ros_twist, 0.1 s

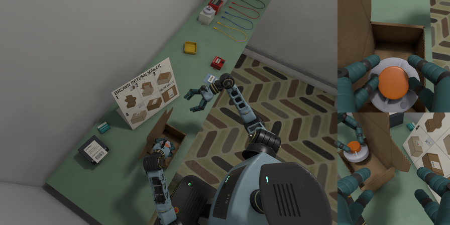R 430 -336 261, 49 62 -61, 79 -61 0, 63, tips 19 -40 131, 19 40 131, -19 40 131, -19 -40 131. L 433 -95 155, 7 -66 -75, -99 -11 0, 37, tips 19 27 131, 19 -27 131, -19 -29 131, -19 29 131. Base. Camera 331 176 1094, 18 -42 -89, -85 -52 8

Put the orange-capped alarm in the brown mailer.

right_twist: {linear: {x: 0.000, y: 0.000, z: 0.000}, angular: {x: 0.00, y: 0.00, z: 0.00}}
right_gripper: {position: 0.064}
right_thumb: {thumb_x: 0.000, thumb_y: 0.000, thumb_z: 0.000}
right_index: {index_x: 0.000, index_y: 0.000, index_z: 0.000}
right_middle: {middle_x: 0.000, middle_y: 0.000, middle_z: 0.000}
right_ring: {ring_x: 0.000, ring_y: 0.000, ring_z: 0.000}
left_twist: {linear: {x: 0.022, y: -0.016, z: -0.135}, angular: {x: 0.05, y: -0.02, z: 0.01}}
left_gripper: {position: 0.038}
left_thumb: {thumb_x: 0.000, thumb_y: 0.000, thumb_z: 0.000}
left_index: {index_x: 0.000, index_y: 0.000, index_z: 0.000}
left_middle: {middle_x: 0.000, middle_y: 0.000, middle_z: 0.000}
left_ring: {ring_x: 0.000, ring_y: 0.000, ring_z: 0.000}
cmd_vel: {linear: {x: 0.000, y: 0.000}, angular: {z: 0.00}}
